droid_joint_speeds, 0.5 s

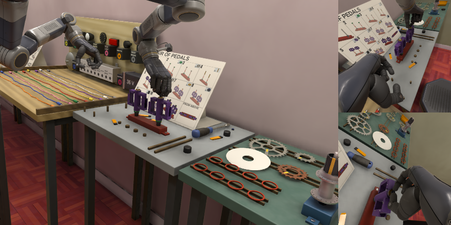R joints 0 78 -109 65 79 -105 169, 457 -76 135, 0 -1 -100, -18 -98 1, 0, tips 18 35 107, 19 55 108, 7 45 65, -10 42 57, -22 41 52. L joints 73 26 -48 93 68 -108 -39, 370 264 178, -32 -34 -88, -73 69 0, 14, tips 18 -27 106, 17 -67 108, 6 -44 74, -10 -40 66, -21 -39 60. Torso joints 691. Base. Camera -260 -757 390, 72 63 -30, 68 -73 9

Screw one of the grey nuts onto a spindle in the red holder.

[0.11, 0.12, -0.22, 0.49, -0.36, 0.26, -0.50, 0.92, 0.000, -0.003, 0.000, -0.002, 0.014, 0.000, 0.000, 0.000, 0.012, 0.000, -0.006, 0.008, 0.001, -0.003, 0.007, 0.00, 0.00, 0.00, 0.00, 0.00, 0.00, 0.00, 0.86, 0.000, 0.000, 0.000, 0.000, 0.000, 0.000, 0.000, 0.000, 0.000, 0.000, 0.000, 0.000, 0.000, 0.000, 0.000, -0.001, 0.000, 0.000, 0.000]
